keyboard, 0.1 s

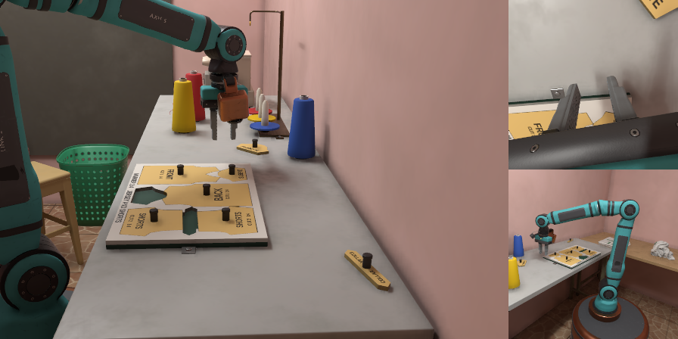R -70 355 1339, 0 100 0, 98 0 21, 36. Camera 430, 1 32 95, 100 -2 0

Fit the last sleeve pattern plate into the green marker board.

> d14 w22
